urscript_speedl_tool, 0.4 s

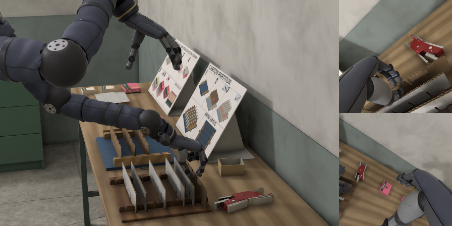R -45 326 1385, 0 100 0, 100 0 7, 96, tips 15 -12 123, 21 106 124, 4 106 125, -13 107 122, -28 104 102. L 71 724 1610, 16 99 4, -96 17 -23, 11, tips 15 -34 125, 24 -60 126, 7 -60 125, -10 -40 66, -22 -39 59. Base. Camera 789, 0 31 95, 100 1 0

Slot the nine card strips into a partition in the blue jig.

speedl(in_tool([0.000, 0.000, 0.000, 0.00, 0.00, 0.00]), a=5) # right
rq_move(0) # right
set_thumb([0.000, 0.000, 0.000]) # right
set_index([0.000, 0.000, 0.000]) # right
set_middle([0.000, 0.000, 0.000]) # right
set_ring([0.000, 0.000, 0.000]) # right
set_little([0.000, 0.000, 0.000]) # right
speedl(in_tool([0.000, 0.000, 0.000, 0.00, 0.00, 0.00]), a=5) # left
rq_move(255) # left
set_thumb([0.000, -0.016, 0.000]) # left
set_index([0.000, 0.015, 0.000]) # left
set_middle([0.000, 0.013, 0.000]) # left
set_ring([0.000, 0.000, 0.000]) # left
set_little([0.000, 0.000, 0.000]) # left
set_base([0.000, 0.000, 0.000])
